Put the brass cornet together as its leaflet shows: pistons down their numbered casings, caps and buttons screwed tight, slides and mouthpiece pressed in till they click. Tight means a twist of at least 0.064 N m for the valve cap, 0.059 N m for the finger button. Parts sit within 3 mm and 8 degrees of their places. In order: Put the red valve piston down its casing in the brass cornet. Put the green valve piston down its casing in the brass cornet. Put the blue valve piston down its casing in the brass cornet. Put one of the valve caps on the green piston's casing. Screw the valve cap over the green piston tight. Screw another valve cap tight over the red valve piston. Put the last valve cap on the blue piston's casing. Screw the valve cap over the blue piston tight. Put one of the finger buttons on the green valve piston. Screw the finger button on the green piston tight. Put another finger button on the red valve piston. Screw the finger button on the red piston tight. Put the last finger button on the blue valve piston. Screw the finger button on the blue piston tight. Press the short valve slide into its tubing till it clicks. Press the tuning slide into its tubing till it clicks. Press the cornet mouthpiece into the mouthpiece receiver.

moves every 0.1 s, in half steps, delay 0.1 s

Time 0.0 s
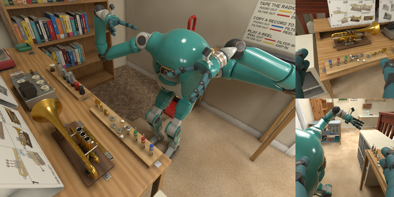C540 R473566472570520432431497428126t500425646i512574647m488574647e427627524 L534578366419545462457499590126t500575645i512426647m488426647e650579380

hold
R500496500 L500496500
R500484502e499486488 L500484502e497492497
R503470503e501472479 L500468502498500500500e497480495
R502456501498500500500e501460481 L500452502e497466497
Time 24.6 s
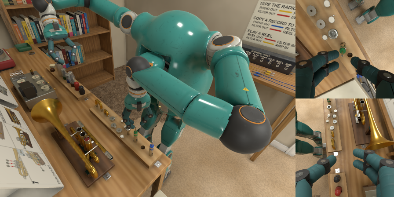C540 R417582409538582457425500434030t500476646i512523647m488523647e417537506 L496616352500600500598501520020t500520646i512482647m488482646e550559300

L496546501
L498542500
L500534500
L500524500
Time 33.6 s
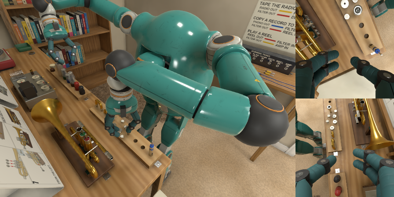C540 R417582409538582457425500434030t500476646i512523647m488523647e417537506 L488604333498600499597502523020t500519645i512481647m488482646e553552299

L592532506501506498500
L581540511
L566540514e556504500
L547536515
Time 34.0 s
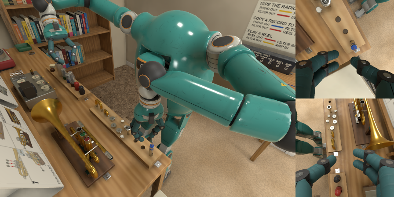C540 R417582409538582457425500434030t500476646i512523647m488523647e417537506 L507611334499600499598501520020t500519645i512481647m488482646e571553298

L530526511
hold
hold
hold
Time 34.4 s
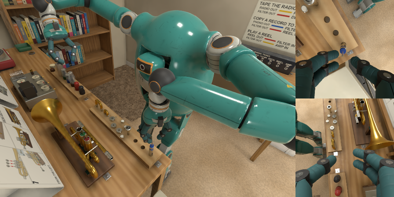C540 R417582409538582457425500434030t500476646i512523647m488523647e417537506 L512615336499600499598501520020t500519645i512481647m488482646e577554298

L498520499
L498538499501502498500
L498544500
L498542500500500500500
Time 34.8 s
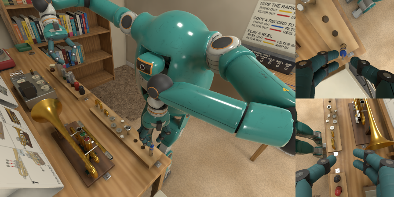C540 R417582409538582457425500434030t500476646i512523647m488523647e417537506 L512621336500600500598500519020t500519645i512481647m488482646e576556298

L500534500
L500524500
L500512500
hold
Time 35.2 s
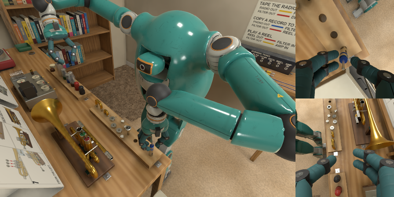C540 R417582409538582457425500434030t500476646i512523647m488523647e417537506 L512627336500600500598500519020t500519645i512481647m488482646e576561298

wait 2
Lt500495500i500505500m500504500
hold
Lt500495500i500505500m500504500
Lt500495500i500505500m500504500
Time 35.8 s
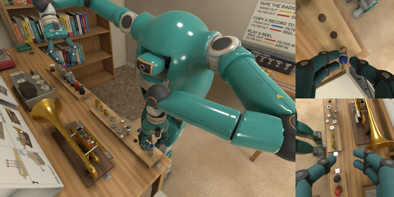C540 R417582409538582457425500434030t500476646i512523647m488523647e417537506 L512627336500600500598500519014t500516646i512484647m488484646e576561298

Lt500495500i500505500m500504500
Lt500495500i500505500m500504500
Lt500500499i500500499m500504501
Lt500497499i500503499m500501500
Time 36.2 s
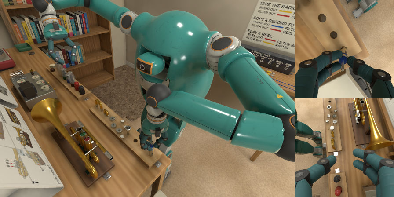C540 R417582409538582457425500434030t500476646i512523647m488523647e417537506 L512627336500600500598500519007t500512646i512488647m488488647e576561298

Lt500493497i500506498m500503498
Lt500490496i500508497m500505497
L500488500t500492497i500506498m500504498
L500466500i500507497
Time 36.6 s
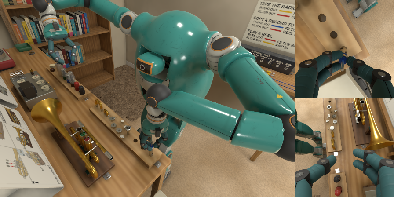C540 R417582409538582457425500434030t500476646i512523647m488523647e417537506 L512627336500600500598500519005t500511645i512488647m488489646e576561298

L494444501m500504498
L482426502
L464422503
L437430505
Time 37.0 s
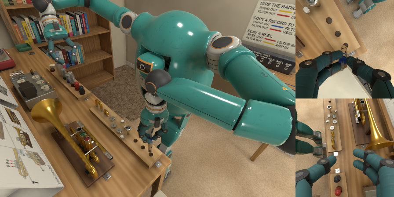C540 R417582409538582457425500434030t500476646i512523647m488523647e417537506 L509614336500600500598500519005t500511645i512489647m488489646e574555298

L419440508e416474503
L411446508
L411448508
L409450508
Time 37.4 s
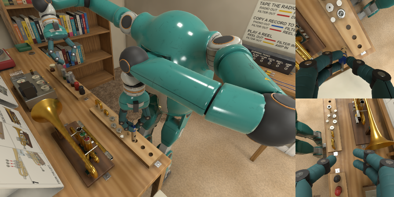C540 R417582409538582457425500434030t500476646i512523647m488523647e417537506 L492601338500600500598500519005t500511645i512489647m488489646e558550298

L409452508
L407454509
L405460507
L403470508500502500500t500492497m500505499
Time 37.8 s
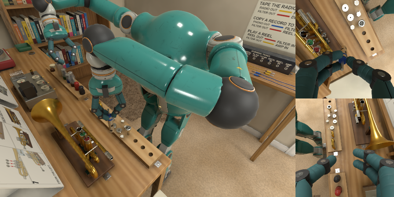C540 R417582409538582457425500434030t500476646i512523647m488523647e417537505 L472591339500600500598499519005t500511645i512489647m488489646e539545304

L404482505t500491496i500507497m500506498
L406492505t500490496i500508497m500507498
L421500505
L437504503
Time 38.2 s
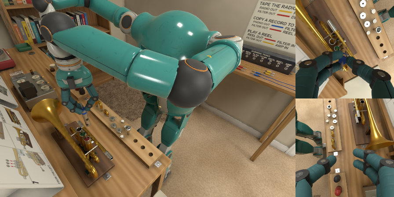C540 R417582409538582457425500434030t500476646i512523647m488523647e417537506 L452587341501600501598498518004t500510645i512489647m488489646e522543313

L459504500t500491496
Lt500494497i500506498m500504498
hold
L500500500
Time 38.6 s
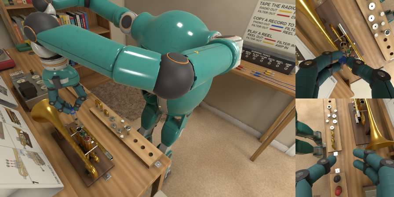C540 R417582409538582457425500434030t500476646i512523647m488523647e417537506 L445588341501600500598499518004t500510645i512489647m488489646e514543319

hold
L500506502499498504500
L502516501500498508500
L502526500500498508500
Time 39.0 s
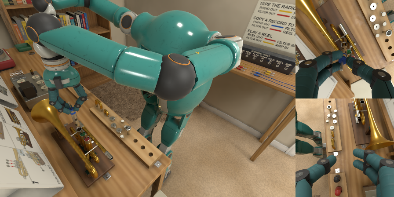C540 R417582409538582457425500434030t500476646i512523647m488523647e417537506 L445589341499600500598501519005t500511645i512489647m488489646e515543318

L502528500501500506500
L500524500
L500520500
L500514502
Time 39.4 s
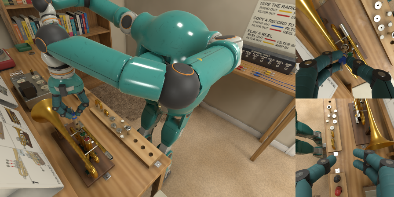C540 R417582409538582457425500434030t500476646i512523647m488523647e417537506 L445594341495600501598505519005t500511645i512489647m488489646e517546316

hold
L500502500
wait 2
L500516500500502500500
L500532500500506500500
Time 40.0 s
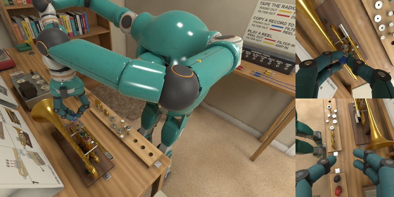C540 R417582409538582457425500434030t500476646i512523647m488523647e417537506 L445596341495600501598505519005t500511645i512489647m488489646e517547316

L500546500500508500500
L500552500500510500500
L500550500500510500500
L500540500500510500500
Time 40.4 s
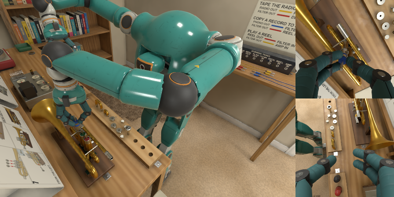C540 R417582409538582457425500434030t500476646i512523647m488523647e417537506 L445605341495600501599504514005t500511645i512489647m488489646e518552315

L500526500
L500516500500500500500
L498508500500490500500
L498504500500482500500
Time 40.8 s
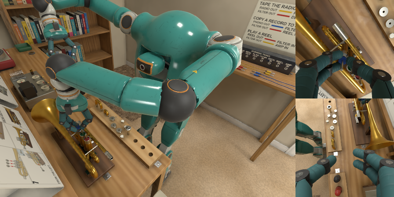C540 R417582409538582457425500434030t500476646i512523647m488523647e417537506 L445611341496600501599504510005t500511645i512489647m488489646e518556315

L500504502500478500500t500493497i500507497m500505498
L500504502500476500500t500492497m500506498
L498504500500476500500t500491497i500508497m500507498
L500502500500478500500i500506498m500506498
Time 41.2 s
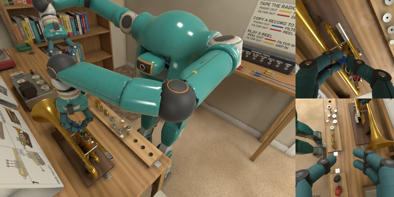C540 R417582409538582457425500434030t500476646i512523647m488523647e417537506 L445611341495600500597505524004t500511645i512490646m488489646e518556315

L500502500500486500500t500490496i500507498
hold
hold
L500500500
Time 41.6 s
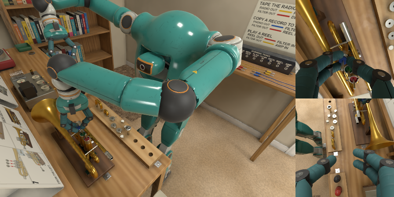C540 R417582409538582457425500434030t500476646i512523647m488523647e417537506 L445611341495600500594505534004t500511645i512490646m488490646e518556315

hold
hold
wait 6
Lt500496498i500503499m500503499
Lt500501500i500499500m500499500
